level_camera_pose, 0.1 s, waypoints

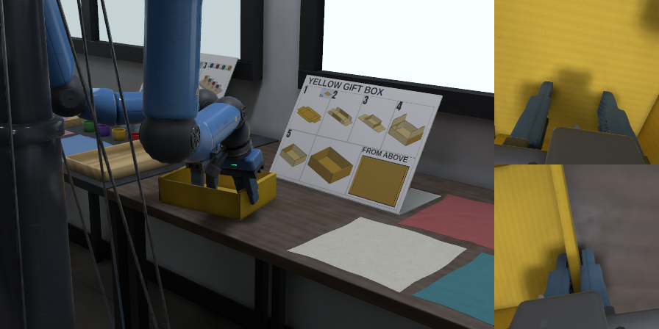R 9 511 1434, 22 94 27, 87 -6 -50, 13. L -101 539 1540, 0 100 0, -50 0 -87, 50. Base. Camera 553, 0 29 96, 100 -1 0
R502628609522594527587494450013 L475635635500600500450500413050 B500500500

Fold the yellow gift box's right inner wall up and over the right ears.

R502628609521594527587494451008 L475637635500600500451500413050 B499501500
